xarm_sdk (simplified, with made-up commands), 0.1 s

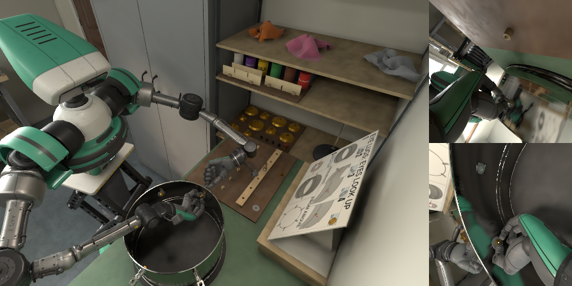R 462 -28 110, 21 98 -1, 47 -11 -88, 3, tips 17 32 106, 19 57 107, 6 43 73, -10 41 65, -21 39 59. L 471 14 115, -22 -97 -1, 81 -19 56, 0, tips 16 -38 124, 16 -54 125, 6 -45 65, -10 -42 58, -21 -41 52. Base. Camera 664 -488 833, -23 70 -68, 95 32 0
right.set_servo_cartesian([461.6, -27.6, 110.4, -90.6, -28.6, -12.1])
right.set_gripper_position(23)
right.move_thumb(17.4, 32.5, 105.7)
right.move_index(18.7, 56.7, 107.2)
right.move_middle(6.4, 43.5, 72.7)
right.move_ring(-10.2, 40.8, 64.9)
right.move_little(-21.2, 39.3, 58.8)
left.set_servo_cartesian([470.9, 13.6, 114.9, 90.6, 56.2, -12.5])
left.set_gripper_position(0)
left.move_thumb(15.7, -37.6, 123.7)
left.move_index(16.3, -53.9, 125.4)
left.move_middle(6.4, -44.9, 65.1)
left.move_ring(-10.3, -42.1, 57.6)
left.move_little(-21.4, -41.4, 52.1)
base.move(0.0, 0.0, 0.0)

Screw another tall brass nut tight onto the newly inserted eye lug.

right.set_servo_cartesian([462.0, -27.6, 111.0, -90.5, -18.7, -12.2])
right.set_gripper_position(0)
right.move_thumb(17.9, 39.0, 102.9)
right.move_index(19.7, 50.0, 103.7)
right.move_middle(6.4, 43.5, 69.7)
right.move_ring(-10.2, 40.8, 62.1)
right.move_little(-20.2, 39.1, 55.8)
left.set_servo_cartesian([470.4, 13.9, 113.9, 90.5, 39.5, -12.6])
left.set_gripper_position(2)
left.move_thumb(16.1, -42.5, 122.3)
left.move_index(17.0, -48.6, 123.6)
left.move_middle(6.6, -44.9, 64.6)
left.move_ring(-10.5, -42.5, 57.3)
left.move_little(-20.9, -41.4, 52.2)
base.move(0.0, -0.1, 0.0)
